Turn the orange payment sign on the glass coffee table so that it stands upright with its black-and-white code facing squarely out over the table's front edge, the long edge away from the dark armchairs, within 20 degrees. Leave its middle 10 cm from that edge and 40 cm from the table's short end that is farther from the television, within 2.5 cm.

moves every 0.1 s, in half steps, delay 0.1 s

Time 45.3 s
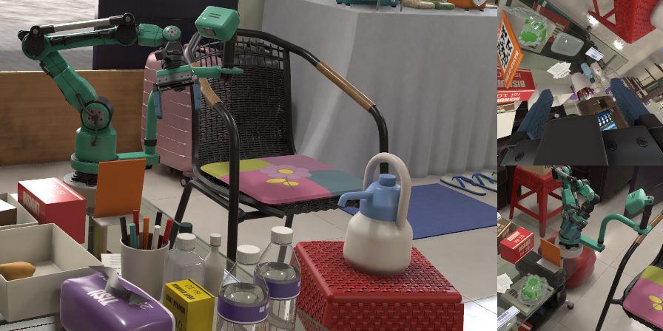C517 R475610683518578440595471491076

hold
R495504497507504497500
R486508489516508493500
R478512482524512489500
R473514479529516488500
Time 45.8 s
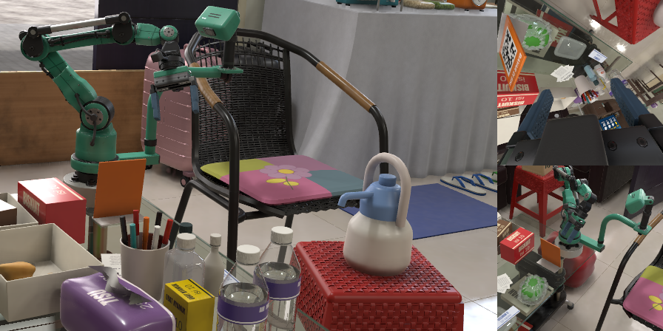C517 R473611682518581445594469485076

R469516478532518487500
R469516478532520490500
R468516480532520490500
R468516483531520491500
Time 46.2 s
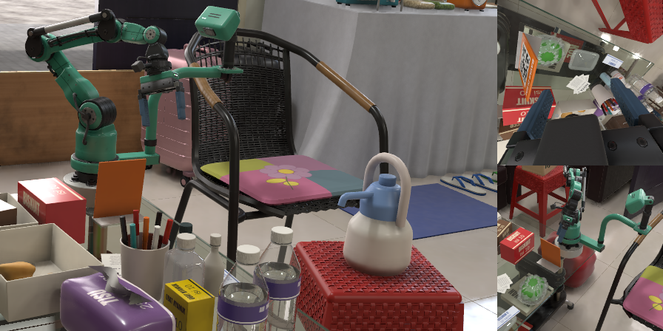C517 R467615677519591462588467465076

R465516485531520491500
R464516487533520492466
R462516488532520494500
R462518493533522497500
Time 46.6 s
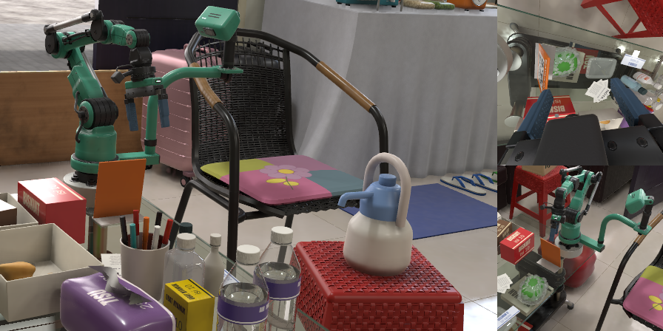C517 R459618674521596482579472446076

R463518496533522497500
R463518496533520497500
R462520497533520500500
R463522498532522501500
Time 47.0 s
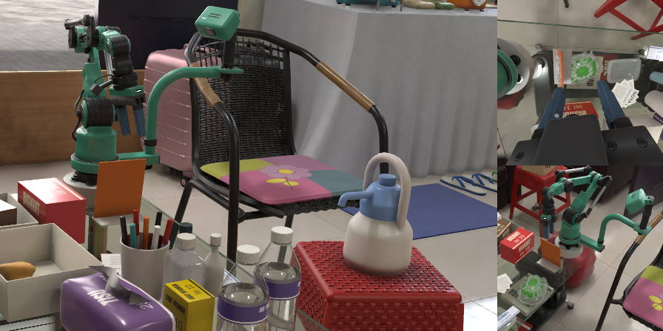C517 R452622673522597502569485429042

R467524500531522503500
R470530503533520504500
R479530503531518503500
R488528504526516504500
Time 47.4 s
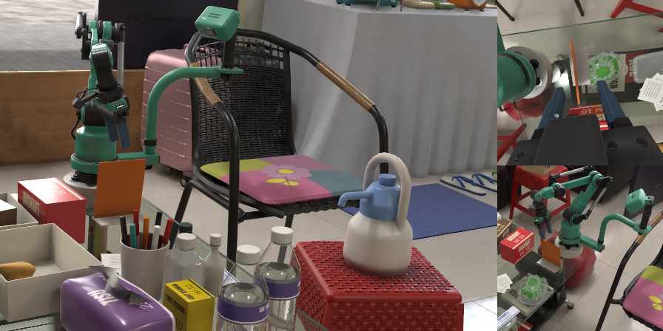C517 R445628673522595521558505418042

R495518504517510503500
R498508503
hold
hold
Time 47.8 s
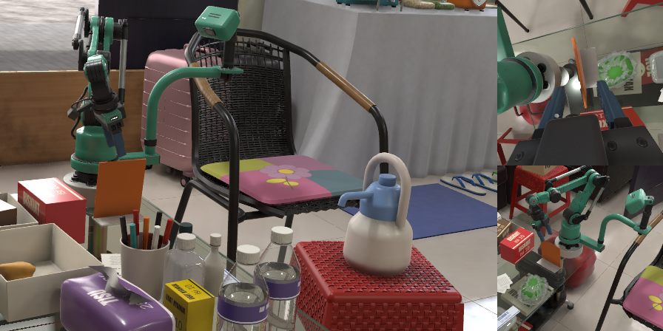C517 R444631674522593530552514416042

R500504500
R506524506
R511544512
R515554517
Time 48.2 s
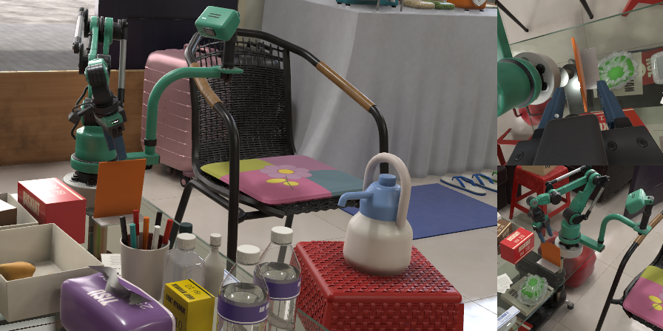C517 R445634675522593529553514416042

R515556517500500500476
R512546515
R508532510
R504518505
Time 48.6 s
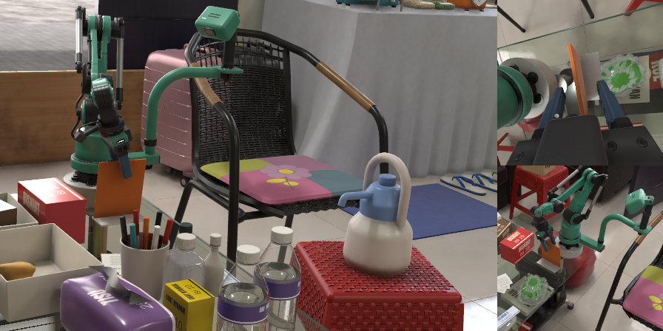C517 R447645678522593529553514416038

hold
hold
R500500500500500500482
hold
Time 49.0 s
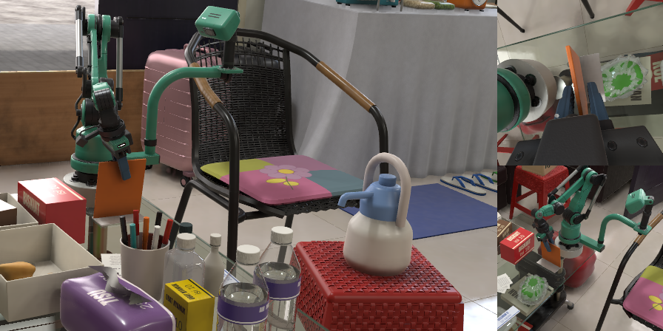C517 R448646679522593529553514416018

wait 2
R500498500
R500486500
R500474500
R500466500
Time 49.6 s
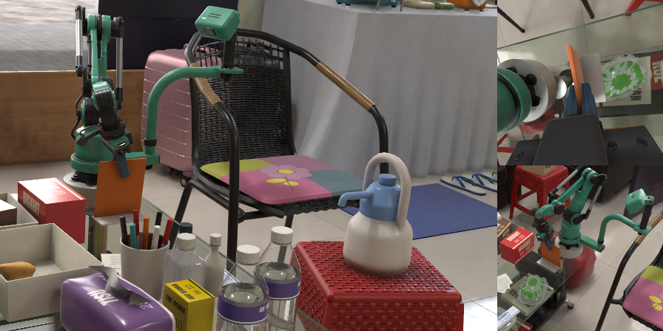C517 R448645679522593529553514416003

R500464500
R499476502
hold
hold
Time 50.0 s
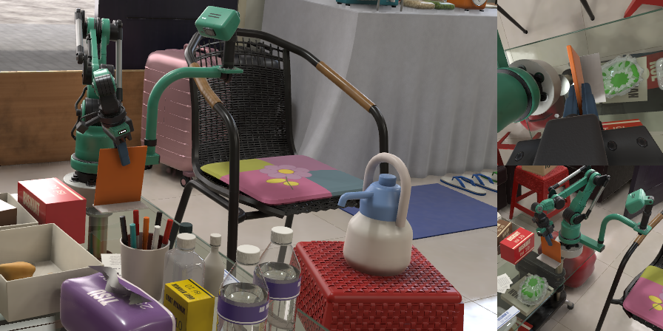C517 R448639679522593529553514416003

hold
R504490493500510500500
R510480488500524500500
R516478482500532500500
R521484473500538500500
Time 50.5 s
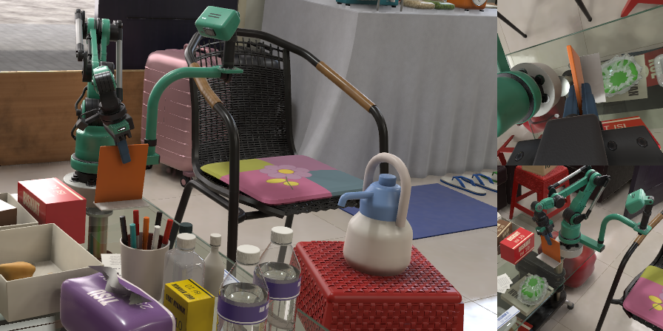C517 R449637677524593528546514412003

R525490468500538500500
R525494468500538500500
R525496468500538500500
R524498465500538500500
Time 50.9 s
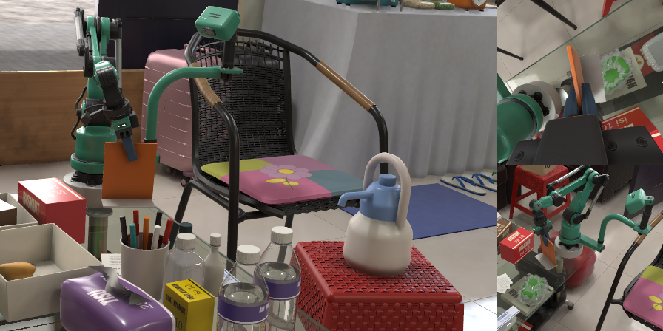C517 R453634671531593520520514403003

R524500465500540500500
R526500467500540500500
R526500467500540500500
R524500465498538499500
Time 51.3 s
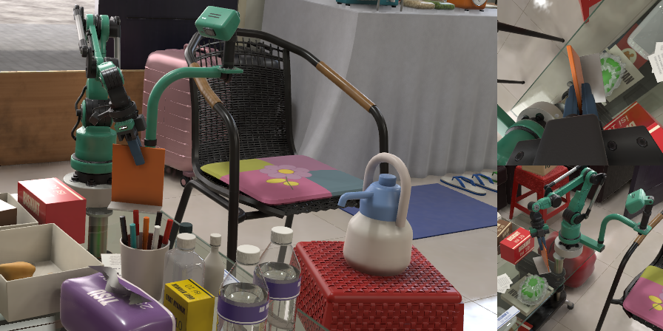C517 R459634664535593511492514401003

R524500465498538499500
R524498465500538500500
R524498465500538500500
R524500465500540500500
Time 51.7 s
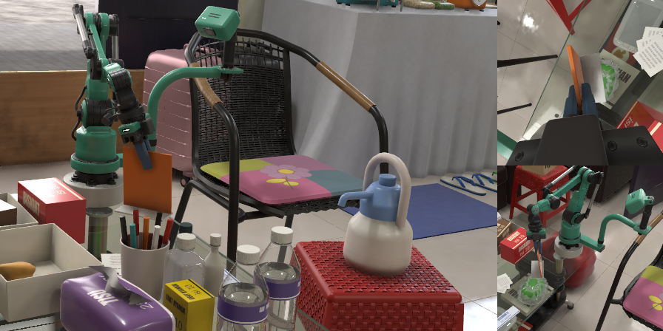C517 R464634657537593500465514407003

R526502467500540500500
R523504467500538500500
R523508467500540500500
R522514469500540500500
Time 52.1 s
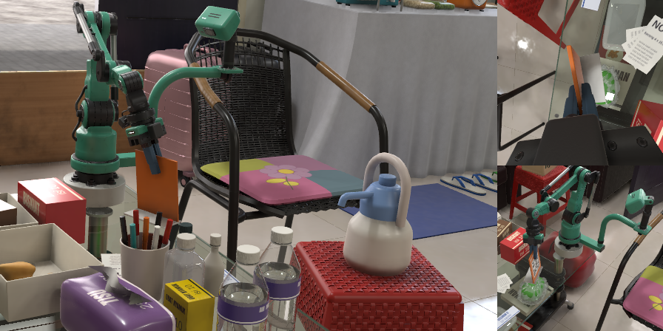C517 R469634650535593490441514421003

R520522472500540500500
R514528478500536500500
R508536486500526500500
R504542493500516500500
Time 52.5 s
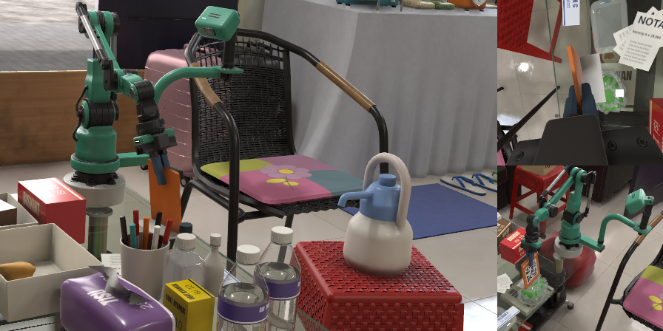C517 R473638645532593482423514438003

R501534498500508500500
R500524500
hold
hold
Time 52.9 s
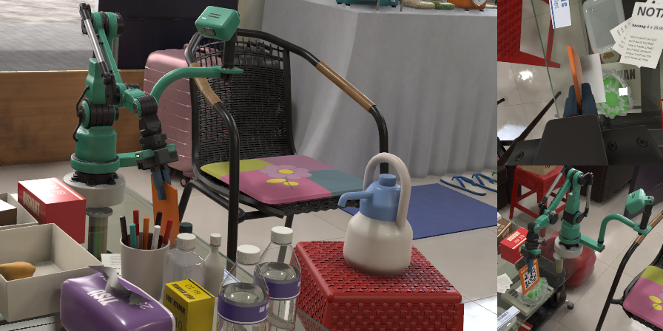C517 R474645643529593478416514447003

R500502500
hold
R500502500500500500527
hold
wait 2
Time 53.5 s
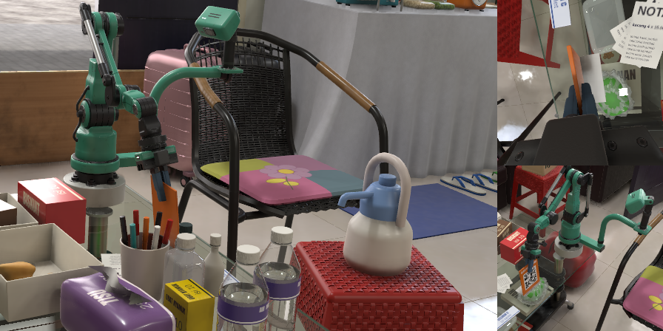C517 R473646643530593478416514447003

hold
hold
R499494502500500500512
R490468508
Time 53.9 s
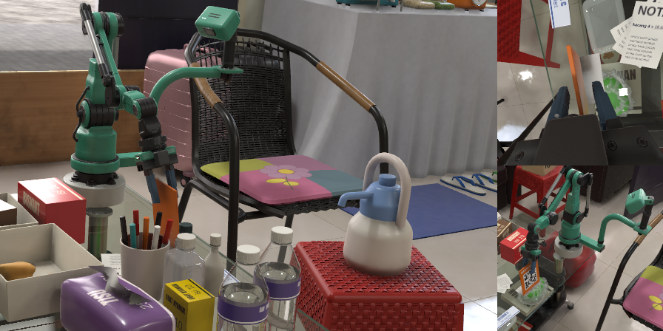C517 R474646643529593478417514447030

R479436515500500500534
R474412519
R474398519
R479400515
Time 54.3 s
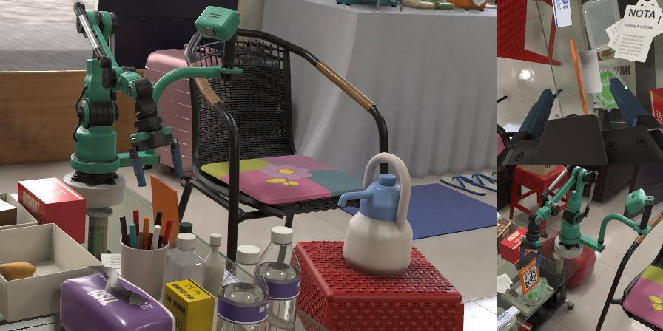C517 R470635646529593478417514447076

R485412512
R491446506
R496480502
hold
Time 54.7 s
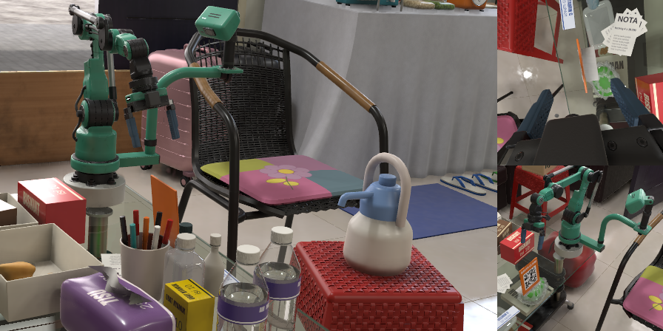C517 R467618648529593478417514447076

hold
hold
hold
hold
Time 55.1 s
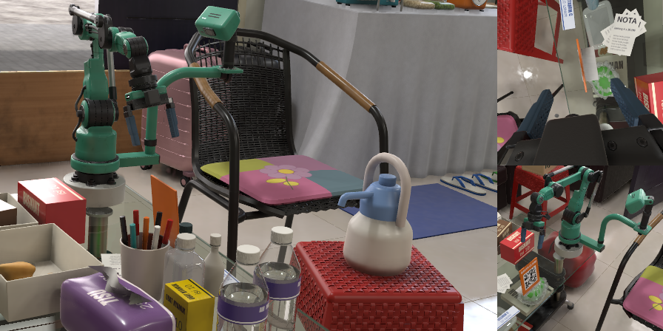C517 R467617649529593478417514447076

hold
hold
hold
hold
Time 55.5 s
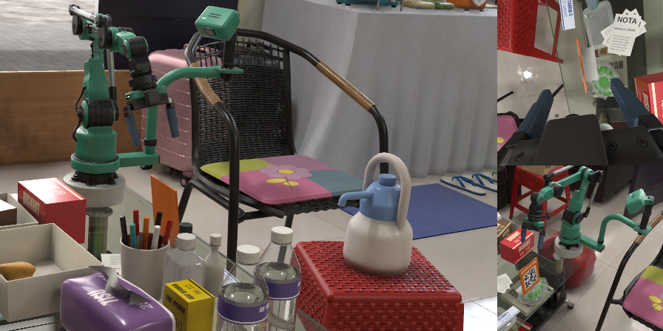C517 R467617649529593478417514447076

done
